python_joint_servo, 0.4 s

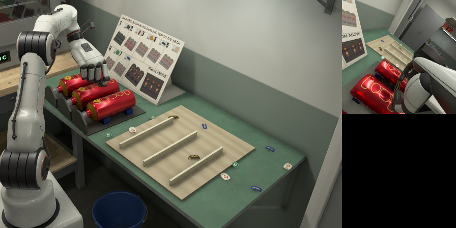R joints -54 37 65 -79 134 83, 493 388 122, 2 -6 -100, 17 -98 6, 20, tips 24 38 155, 24 95 157, 9 64 89, -15 61 79, -31 60 72. Torso joints 467. Base. Camera -172 -921 949, 53 65 -55, 80 -60 7
arm.servo_j([-0.943, 0.647, 1.141, -1.382, 2.345, 1.457])
arm.gripper.move(0.020)
arm.move_thumb(0.024, 0.038, 0.155)
arm.move_index(0.024, 0.095, 0.157)
arm.move_middle(0.009, 0.064, 0.089)
arm.move_ring(-0.015, 0.061, 0.079)
arm.move_little(-0.031, 0.060, 0.072)
torso.move(0.467)
base.move(0.000, 0.000, 0.000)

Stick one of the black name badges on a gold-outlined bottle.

arm.servo_j([-0.980, 0.741, 1.025, -1.411, 2.478, 1.450])
arm.gripper.move(0.005)
arm.move_thumb(0.024, 0.045, 0.153)
arm.move_index(0.025, 0.088, 0.154)
arm.move_little(-0.030, 0.059, 0.072)
